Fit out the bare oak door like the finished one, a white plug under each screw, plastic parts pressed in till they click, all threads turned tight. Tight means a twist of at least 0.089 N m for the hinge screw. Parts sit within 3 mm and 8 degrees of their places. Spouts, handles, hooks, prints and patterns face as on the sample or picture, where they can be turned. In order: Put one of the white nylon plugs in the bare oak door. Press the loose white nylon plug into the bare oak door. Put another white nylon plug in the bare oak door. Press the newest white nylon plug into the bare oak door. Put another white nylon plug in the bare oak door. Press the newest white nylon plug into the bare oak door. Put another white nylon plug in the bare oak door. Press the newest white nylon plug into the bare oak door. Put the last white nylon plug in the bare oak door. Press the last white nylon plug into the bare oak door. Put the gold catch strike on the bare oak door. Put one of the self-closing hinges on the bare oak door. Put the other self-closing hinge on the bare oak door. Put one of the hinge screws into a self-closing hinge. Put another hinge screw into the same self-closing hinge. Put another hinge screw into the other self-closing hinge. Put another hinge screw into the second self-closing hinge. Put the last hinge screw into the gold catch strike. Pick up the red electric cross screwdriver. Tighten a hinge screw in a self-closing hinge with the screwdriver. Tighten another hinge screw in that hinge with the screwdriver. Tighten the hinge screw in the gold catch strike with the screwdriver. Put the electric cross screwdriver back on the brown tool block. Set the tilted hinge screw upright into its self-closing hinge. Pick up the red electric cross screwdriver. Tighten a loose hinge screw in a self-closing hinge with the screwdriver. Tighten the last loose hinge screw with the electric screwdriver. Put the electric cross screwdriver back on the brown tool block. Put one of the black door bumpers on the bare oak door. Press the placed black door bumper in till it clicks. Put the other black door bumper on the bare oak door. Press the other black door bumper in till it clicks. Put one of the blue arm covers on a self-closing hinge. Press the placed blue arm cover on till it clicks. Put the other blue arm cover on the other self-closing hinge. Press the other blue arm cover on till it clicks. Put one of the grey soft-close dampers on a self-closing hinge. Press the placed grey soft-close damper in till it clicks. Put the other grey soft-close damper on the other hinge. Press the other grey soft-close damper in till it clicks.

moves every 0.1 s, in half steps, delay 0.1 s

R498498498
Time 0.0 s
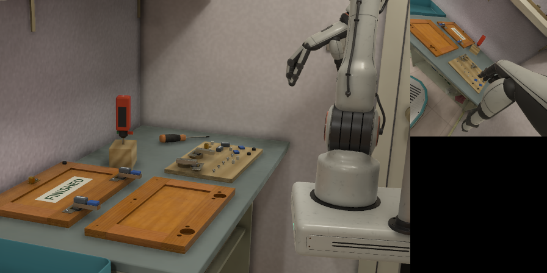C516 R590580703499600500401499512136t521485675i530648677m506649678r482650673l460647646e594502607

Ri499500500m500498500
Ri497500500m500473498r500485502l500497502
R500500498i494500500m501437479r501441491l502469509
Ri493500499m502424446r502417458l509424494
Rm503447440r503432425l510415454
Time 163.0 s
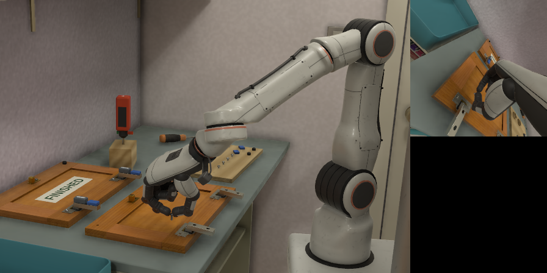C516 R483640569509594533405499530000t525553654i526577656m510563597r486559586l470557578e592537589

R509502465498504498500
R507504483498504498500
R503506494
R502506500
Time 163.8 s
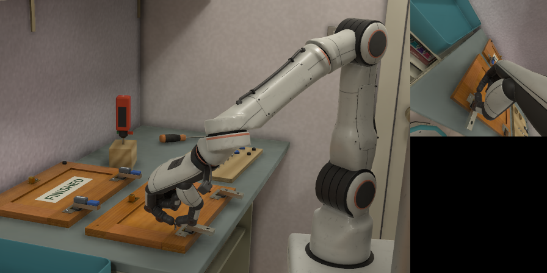C516 R485641561512594532406500534000t525553654i526577656m510563597r486559586l470557578e588537587

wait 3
R506500497
R511502493
R513502493
R511502493
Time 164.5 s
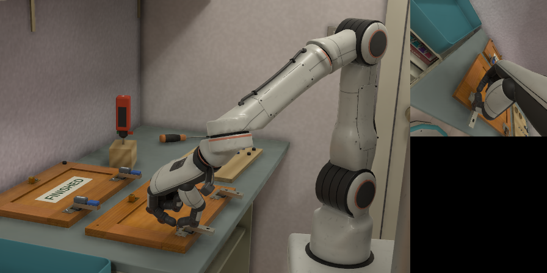C516 R487641559511594532406500534000t525553654i526577656m510563597r486559586l470557578e588537587

R508504495
hold
R500502502
R500500502
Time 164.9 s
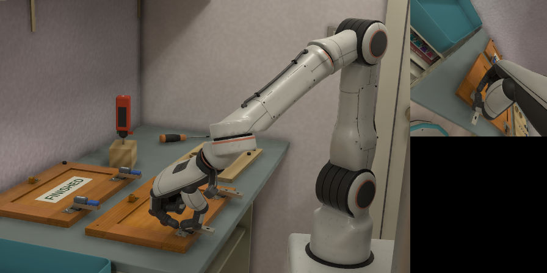C516 R488642559511594532406500534000t525553654i526577656m510563597r486559586l470557578e588537587

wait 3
R500500502
R500504502
R500506502
hold
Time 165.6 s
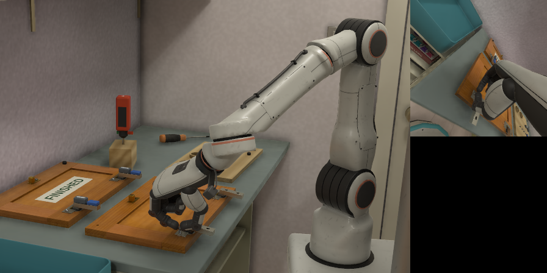C516 R488643559512594532406500534000t525553654i526577656m510563597r486559586l470557578e588537587

hold
Ri500498499
hold
hold
R500500500
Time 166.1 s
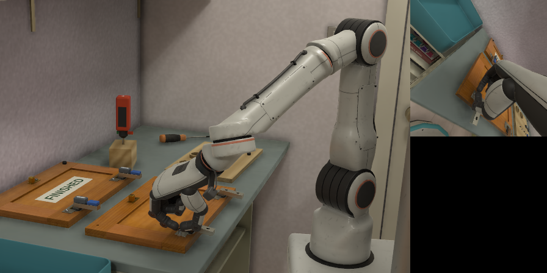C516 R488643559512594532406500534000t525554654i526577656m510563597r486559586l470557578e588537587

R500502500
R500504500
hold
R500498502
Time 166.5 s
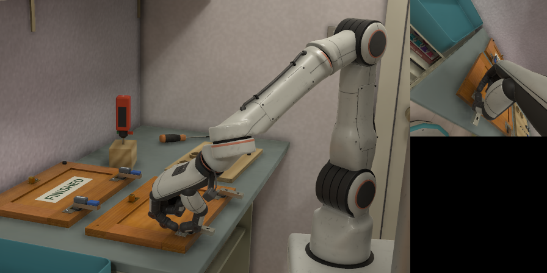C516 R488644559512594532406500534000t525553654i526577656m510563597r486559586l470557578e587537586

R502492502
hold
hold
hold
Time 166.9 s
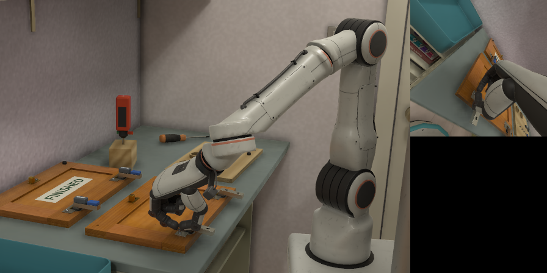C516 R488643559512594532406500534000t525555654i526576656m510563597r486559586l470557578e588537587

R500498502
Ri500499500
hold
Ri500499500
hold
R500496502t500498500i500502500m499499502r500499502l501499502
R502494504t499495501i499507501m499498505r500500503l500500502
R505494510t499494501i499509501m499500508r500500503l500500504
R505496512m500499505r500500503l500500502
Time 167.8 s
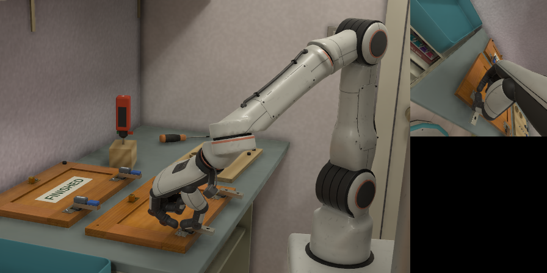C516 R488642559512594532406500534000t525552654i526580657m509561601r486558588l469556580e588537587

R503496508m500501503r500500503l500500502
Rr500500503l501500502
Rr500500503
Rr500499502l501499501
Rl500499501
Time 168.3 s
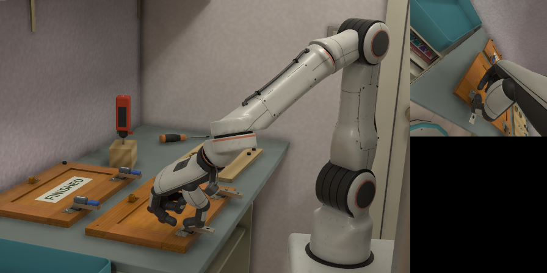C516 R488642560512594532406500534003t524549655i526585657m509562605r486558593l470556584e589537588

hold
R500496502
R500488504l501500500
R503484512500502500500
R507488532498506500500
R511494553498512500500
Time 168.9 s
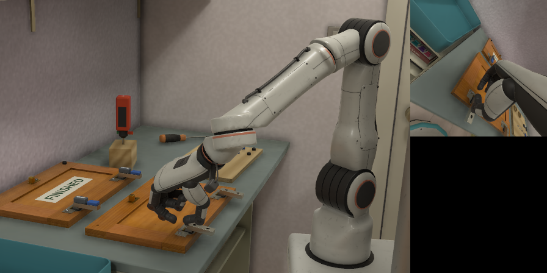C516 R488640561512594532406500534003t524549655i526585657m509562605r486557594l470555584e591537589

R515498579498518502500
R518500597498520502500
R519498607498522502500
R521498609500522502500
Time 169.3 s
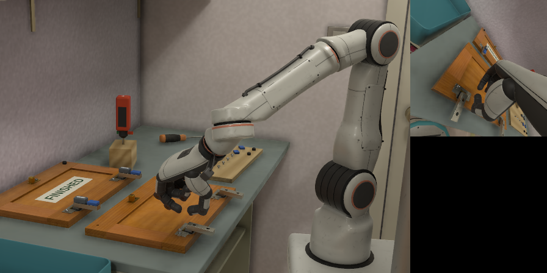C516 R491639576515595528411500545003t524549655i526585657m509562605r486557594l470555584e598537592

R521498609502522502500
R521498611502524500500
R521498609502524500500
R523500610502522500500
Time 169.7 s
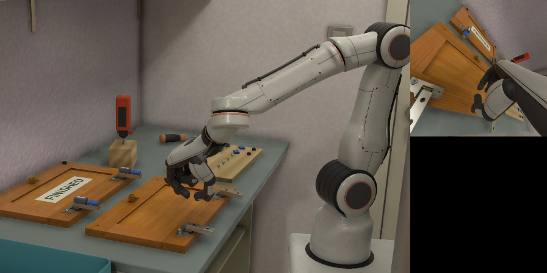C516 R495639596518595525418500558003t524549655i526585657m509562605r486557594l470555584e606539591

R526500612504522500500
R526498612504522502500
R526498612504524502500
R527498610504524500500
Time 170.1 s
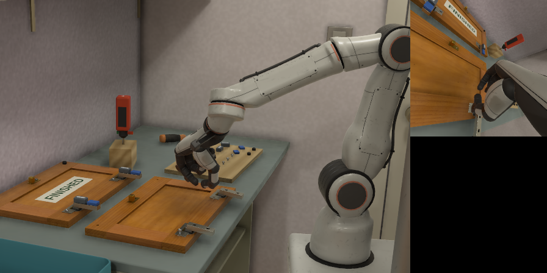C516 R501639623522596520431501572003t524549655i526585657m509562605r486557594l470555584e609539586

R527500610504522498500
R528500612504522498500
R529500610506522497500
R529498610506522499500
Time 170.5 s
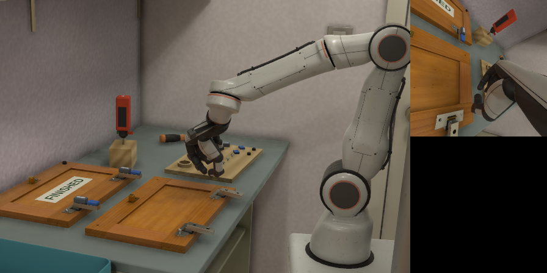C516 R507639646526595515444502583003t524549655i526585657m509562605r486557594l470555584e603538581

R531498608506522499500
R531498608506524497500
R529500602506522496500
R526502590506518496500
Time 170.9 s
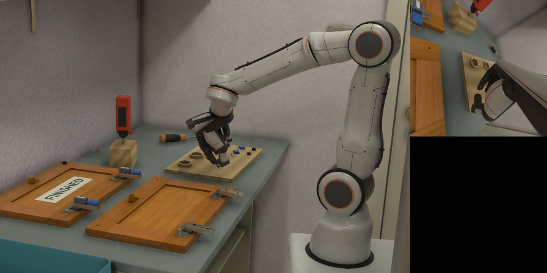C516 R514639669529595511460502591003t524549655i526585657m509562605r486557594l470555584e593537583

R522504570506514497500
R514508545506510499500
R506518524
R501522508
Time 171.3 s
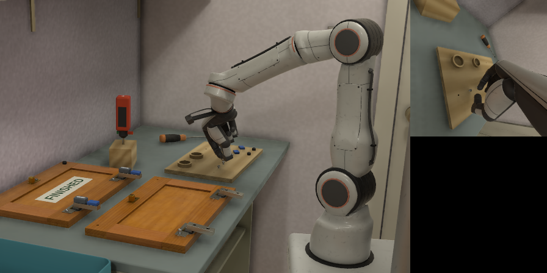C516 R518640683532594509470502595003t524549655i526585657m509562605r486557594l470555584e585537589

R500514500
hold
hold
hold
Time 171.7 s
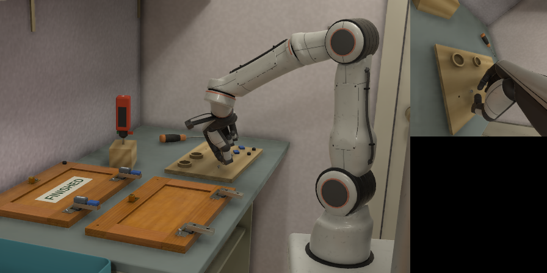C516 R519643685532594510471500596003t524549655i526585657m509562605r486557594l470555584e584537590

hold
R500500498
hold
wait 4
R494502497
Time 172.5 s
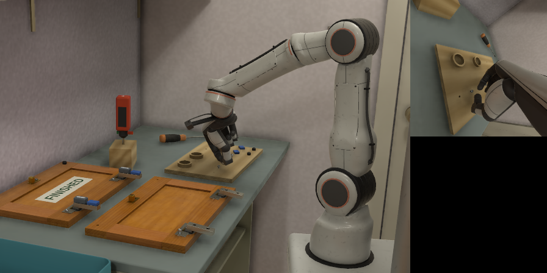C516 R518643685532594510471500596003t524549655i526585657m509562605r486557594l470555584e584537590

R485508493
R483514493500500498500
R488516497
hold
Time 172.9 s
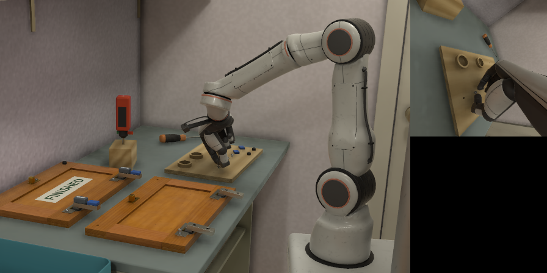C516 R516646684533594510471500596003t524549655i526585657m509562605r486557594l470555584e582537591

hold
hold
Rt500505500i500494500
hold
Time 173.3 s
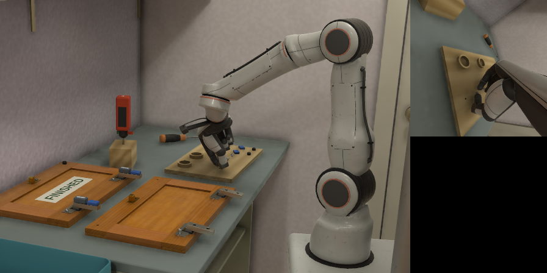C516 R515646684533594510471500596003t524549655i526585657m509562605r486557594l470555584e581537592

Ri500494499
Rt500503500i501494499
Rt500503500i501494499
Rt500503500
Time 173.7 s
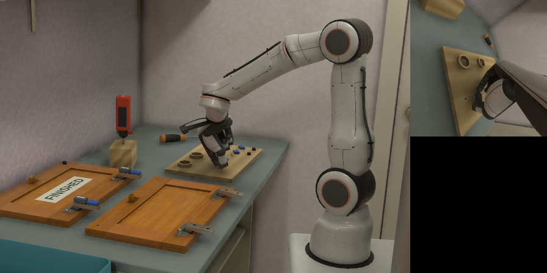C516 R515646684533594510471500596000t524554655i526577657m509562605r486557594l470555584e581537592

Rt501501499i500499499
Rt501502498i500498498m500500497r500500497l500501498
Rm500500495r500500496l501500496
Rt500503498i500497499r500500496l501500496
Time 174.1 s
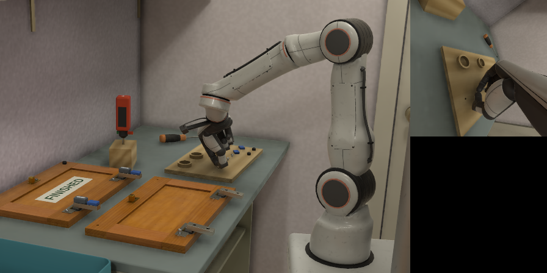C516 R515646684533594510471500596000t524554655i526577657m509562603r486557592l470556583e581537592

Rm500500496r500501496l500501497
hold
R500498498
R500492498m500500498r500501498l501500499
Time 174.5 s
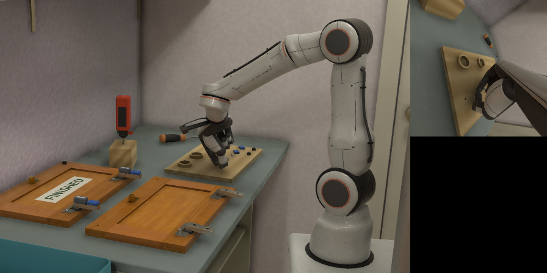C516 R515646684533594510471500596000t524554655i526577657m509562599r486558588l469557579e581537592

R500486500
R502482500
R502480500
R500478496
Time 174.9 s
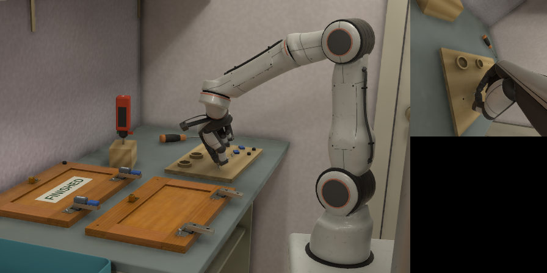C516 R515643684533594510471500596000t524554654i526577657m509562597r486559586l470557578e582537591

R499478488500502500500
R496482474500504500500
R492492458500508500500
R489498441498510500500
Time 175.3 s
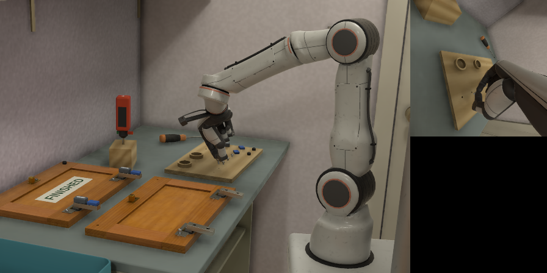C516 R515640681533594510472500596000t524554654i526577657m509562597r486559586l470557578e584537589

R485500423498514500500
R482500407498516502500
R479500397498516502500
R479500393498518500500
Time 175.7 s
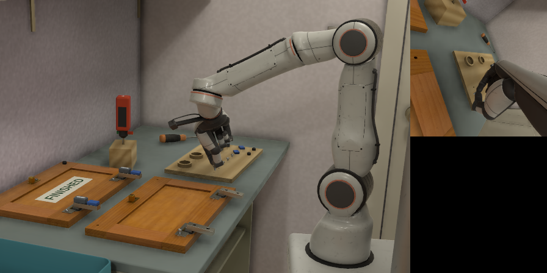C516 R511640662532594507483499598000t524554654i526577657m509562597r486558586l470557578e587537587

R479500391498518498500
R479500389496518498500
R479500391496518500500
R479502393496520500500
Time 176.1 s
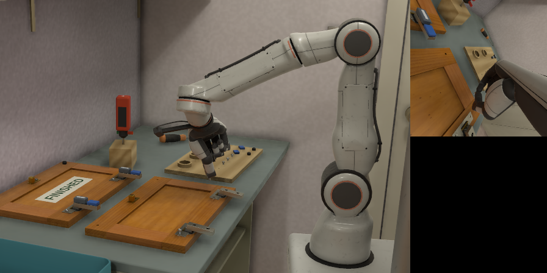C516 R507639639532595503496498600000t524554654i526577657m509562597r486558586l470557578e586537587

R479502391494520499500
R479502391494518499500
R479500393496518498500
R479500391496520498500
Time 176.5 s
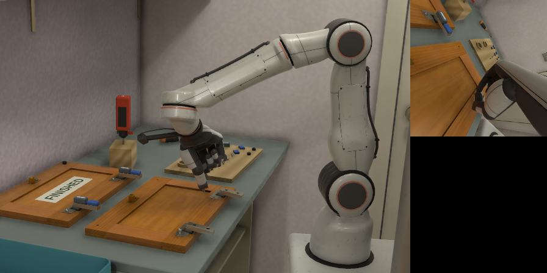C516 R503639616532595499509498600000t524554654i526577657m509562597r486559586l470557578e579537587

R479500393496518498500
R479502393496518498500
R479502393494518499500
R480500401494518499500
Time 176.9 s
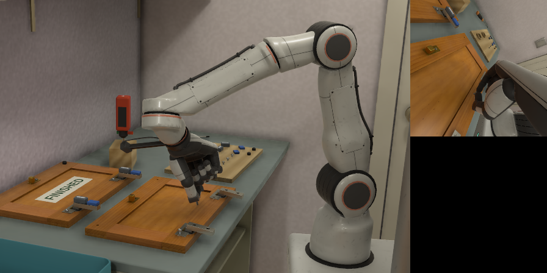C516 R498640592532595494522498597000t524554654i526577657m509562597r486559586l470557578e569539583

R483500415496516498500
R486500431496512498500
R490500449496508498500
R493502466496506498500
